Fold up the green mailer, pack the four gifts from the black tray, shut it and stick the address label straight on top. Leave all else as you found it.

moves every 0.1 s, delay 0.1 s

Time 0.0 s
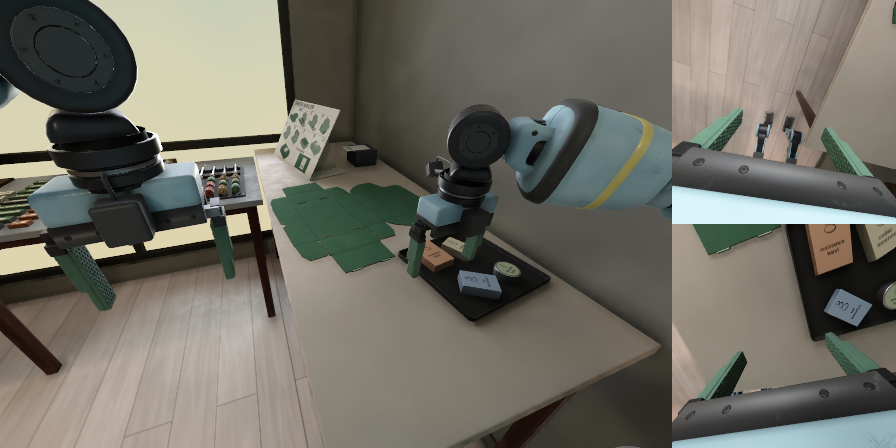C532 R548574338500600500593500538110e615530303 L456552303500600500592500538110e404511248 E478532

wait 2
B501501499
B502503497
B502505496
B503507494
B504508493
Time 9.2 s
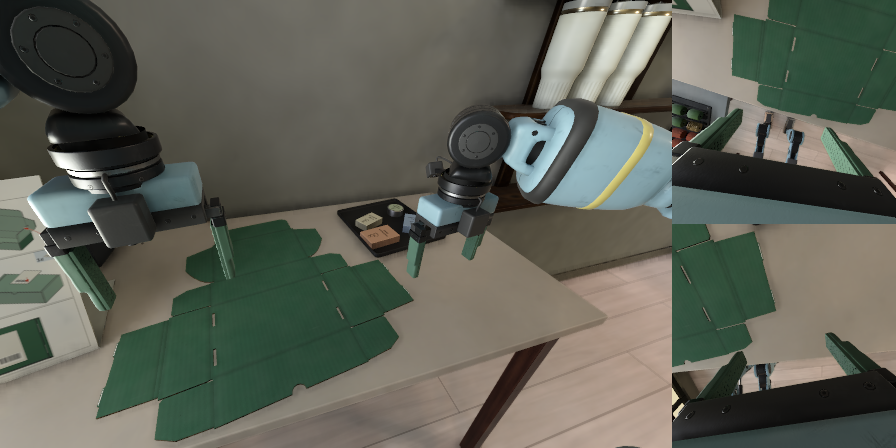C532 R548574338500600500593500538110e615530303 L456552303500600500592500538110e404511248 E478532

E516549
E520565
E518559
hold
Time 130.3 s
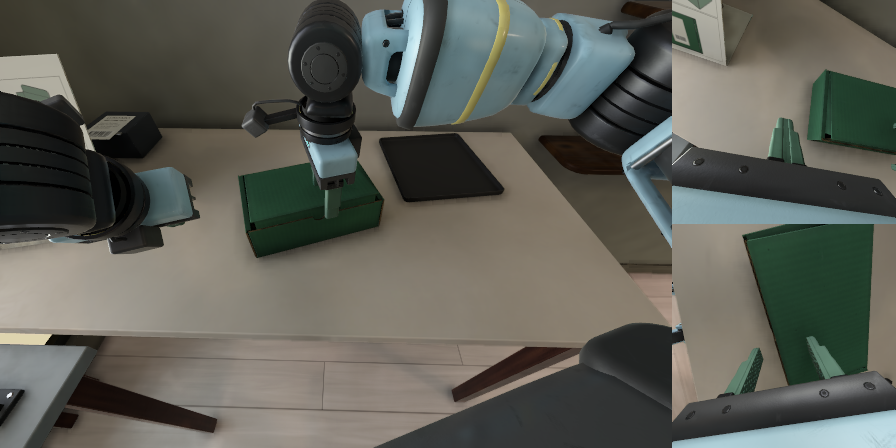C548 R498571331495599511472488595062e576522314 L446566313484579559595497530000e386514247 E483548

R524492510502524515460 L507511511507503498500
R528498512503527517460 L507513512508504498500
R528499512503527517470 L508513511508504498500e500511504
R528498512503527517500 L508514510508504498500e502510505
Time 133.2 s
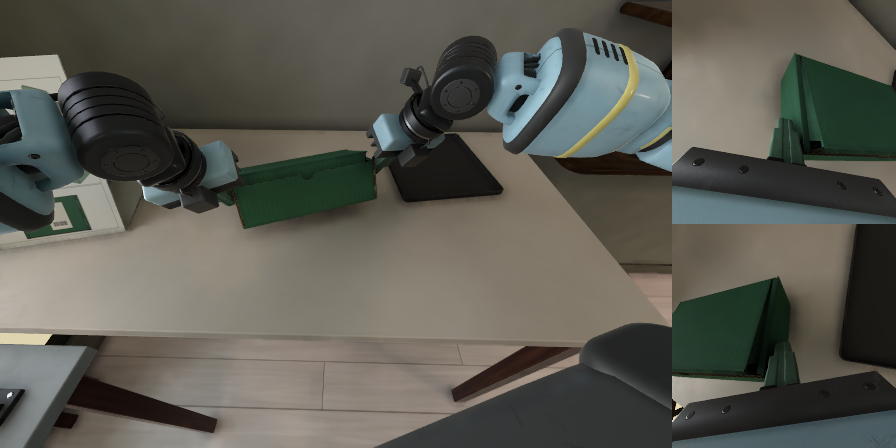C548 R519575355462588529587523543000e610535305 L457575334508588547595478524000e393522257 E483548

R492485517479499493500 L496484518480501491500
R492487516481499495500 L496488517482500492500
R492490513485499496500 L497492515485500493500
R493493510489499497500 L498494511489501495500
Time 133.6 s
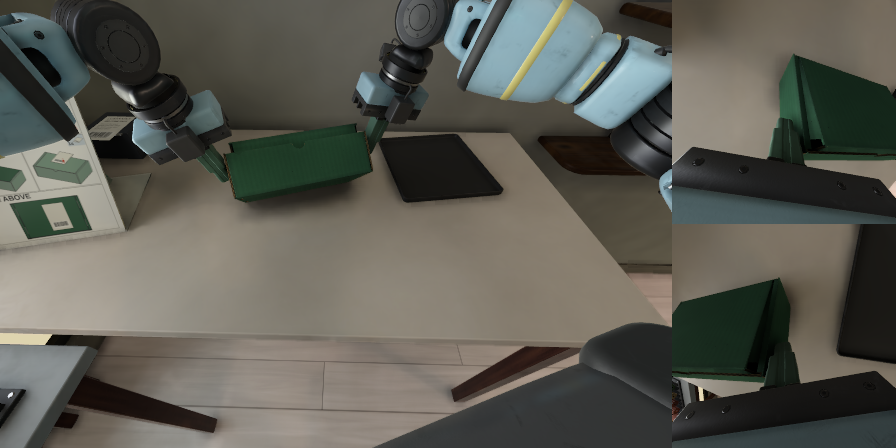C548 R516570363472596502590526536000e592529312 L454569342519596519592476531000e403523264 E483548

R495495505493500498500 L500495506494501497500
hold
hold
hold
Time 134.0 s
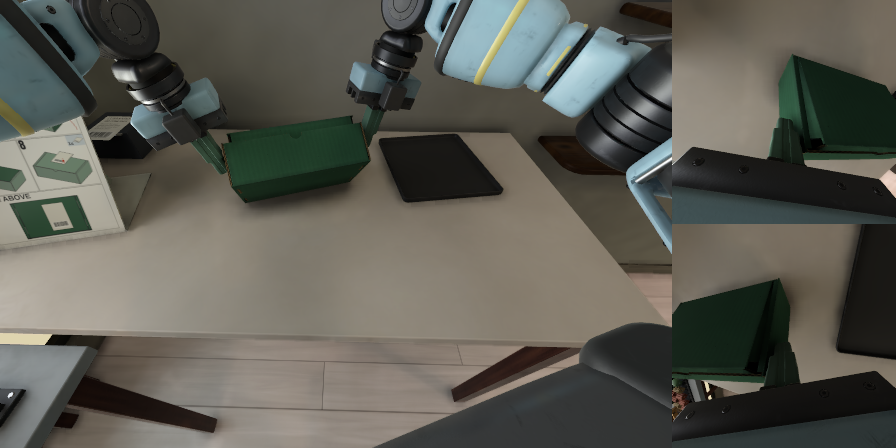C548 R516568365475597494591525533000e582528315 L453568344522597511591475532000e409523268 E483548

R498499498501499502500 L502500500502500500500
R499501494506499503500 L504502496506499501500
R502504488511499505500 L506505490511499503500e478494485
R504507483516499507500 L508508484517500506500
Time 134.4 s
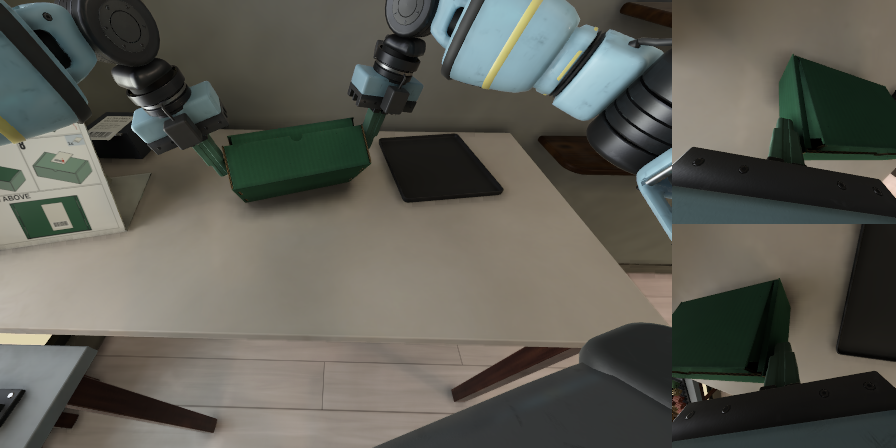C548 R516569364473596500590525535000e586528314 L454569343520597517592475532000e407523267 E483548

R505511480519500508500 L509510481520501507500
R506515479522500509500e548511480 L509515479523500507500
R506520478526499510500e547512476 L509520479526500509500
R506523479526499510500 L509522479527501509500e487496488
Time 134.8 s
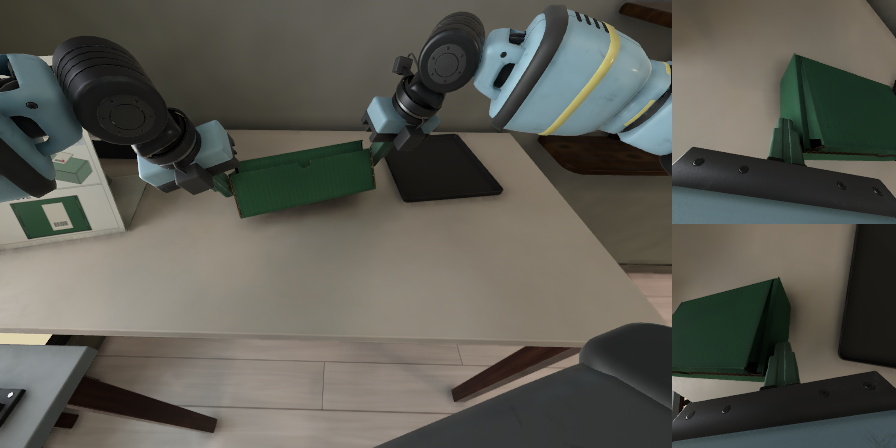C548 R519575356463588529588523542000e605532308 L457575335509589545594478525000e396521259 E483548

R505522482524499510500 L508522482525501508500
R503521485521499509500 L507521486522501507500
R501517489517499507500 L506517490518501505500
R500512493512499505500 L505512494513501503500
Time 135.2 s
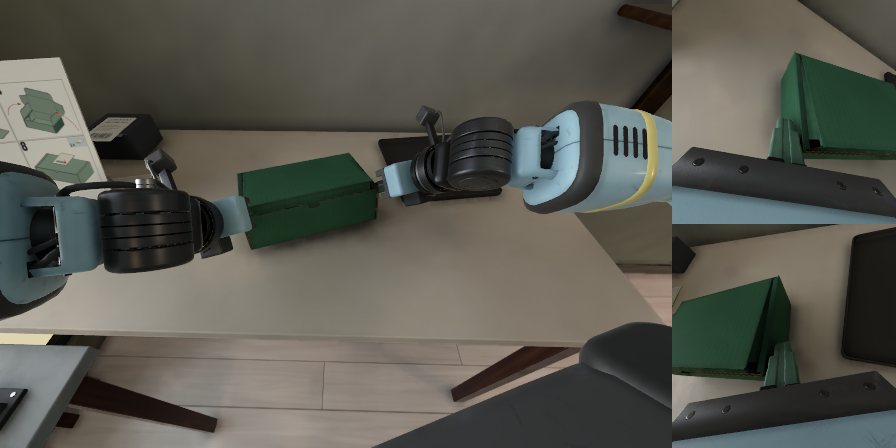C548 R521584349453568556585518550000e620541298 L459585328499568573597483517000e392524257 E483548

R499508496508499503500 L504508496509501502500e503508504
R501505499504499502500 L500505497505501501500e499505500
R506501502502500501500 L492501496e492503493
R508496503499501499520 L486497494497500500528e489496489
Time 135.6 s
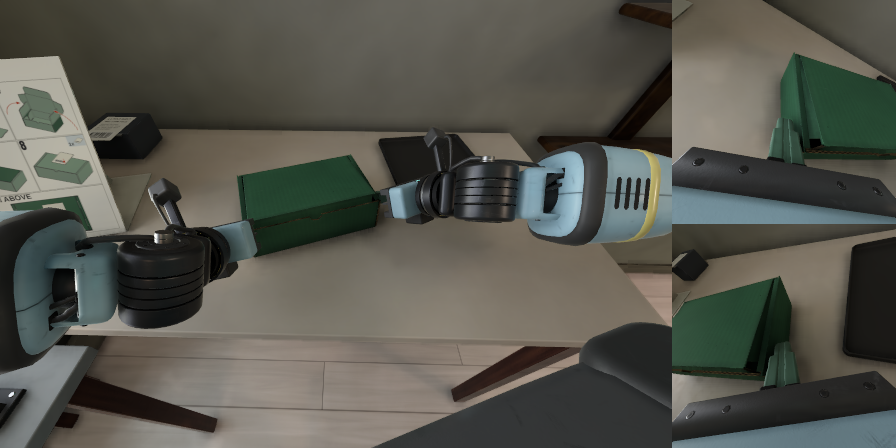C548 R522587348449559562583516553000e624546295 L459587326498560580598484515000e392528257 E483548

R506484501495503496500e500485502 L487489491490498500500e493481489
R503470499491504493500e491476509 L491481487483496499500e498469491
R500460497488505490500 L491476484479495499500
R491463492485505488530 L491476482478494499500
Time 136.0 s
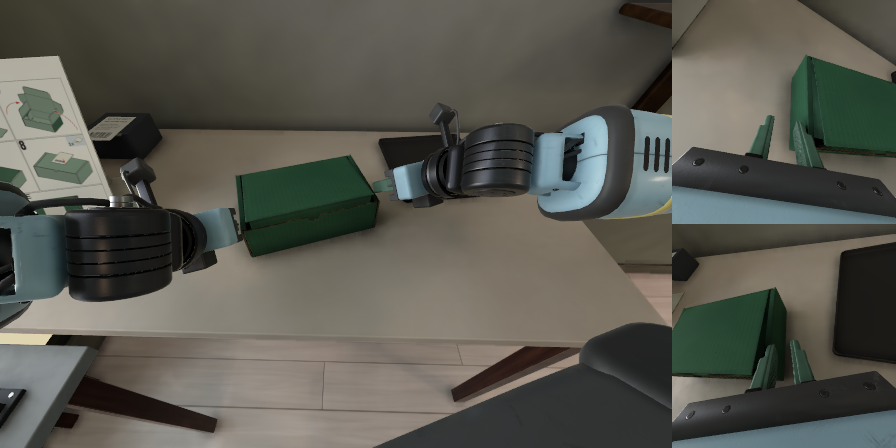C548 R524578348457568559587514547020e623540295 L454581322495573568597487521028e389521253 E483548

R476472487482505486500 L492477483480495499500
R463485483481504485500 L494483487484496499500
R456494482482503486500e435477530 L497492494
R454500482483503488500e433481523
